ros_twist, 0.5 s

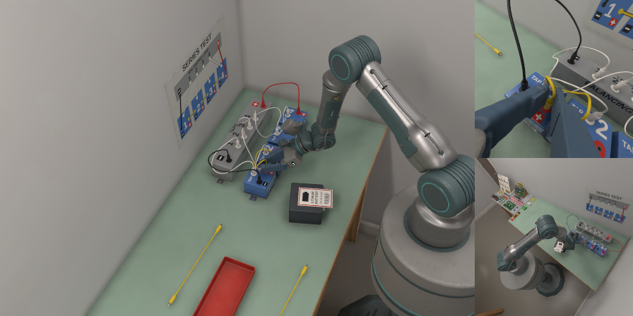R 637 -70 91, 69 43 -58, 53 -85 0, 10. Camera -12 893 1447, 41 -52 -75, -83 -56 -7

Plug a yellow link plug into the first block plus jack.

twist: {linear: {x: -0.001, y: 0.000, z: -0.016}, angular: {x: 0.00, y: 0.00, z: 0.00}}
gripper: {position: 0.000}
